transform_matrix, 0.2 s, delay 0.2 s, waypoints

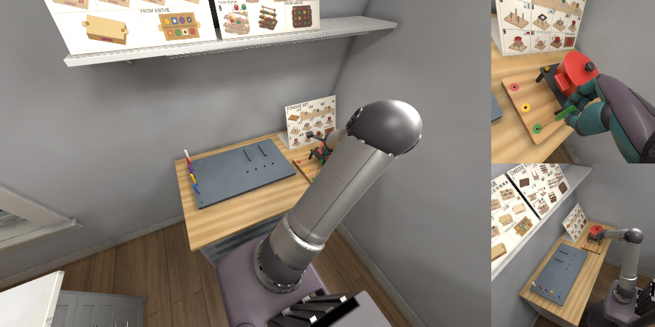R 383 -473 223, 1 -5 -100, 51 -86 5, 1, tips 15 38 124, 24 60 126, 6 49 124, -10 38 59, -21 40 54. Base. Camera 13 121 833, 60 -26 -76, -39 -92 0
matrix: 0.861 0.508 0.012 0.383 0.508 -0.860 -0.054 -0.473 -0.017 0.052 -0.998 0.223; gripper: 0.001; thumb: 0.015 0.038 0.124; index: 0.024 0.060 0.126; middle: 0.006 0.049 0.124; ring: -0.010 0.038 0.059; little: -0.021 0.040 0.054
base: 0.000 0.000 0.000

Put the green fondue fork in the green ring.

matrix: 0.858 0.513 0.012 0.388 0.513 -0.857 -0.054 -0.471 -0.017 0.053 -0.998 0.214; gripper: 0.000; thumb: 0.016 0.047 0.121; index: 0.022 0.052 0.124; middle: 0.006 0.049 0.123; ring: -0.010 0.038 0.058; little: -0.020 0.041 0.055
